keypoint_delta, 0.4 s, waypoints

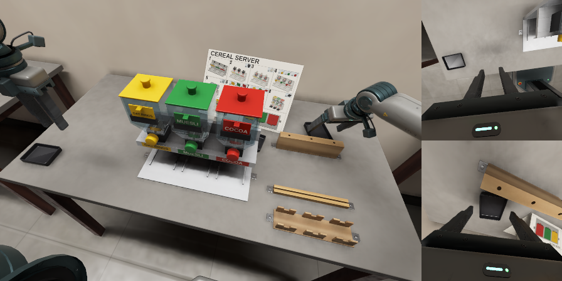R 455 575 576, -1 90 44, -100 0 -2, 109. L -443 399 420, 1 100 0, 97 -1 -23, 43. Base. Camera 636, 0 75 66, 100 0 0

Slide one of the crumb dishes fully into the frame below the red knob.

R501535498 L500500500 B500500500
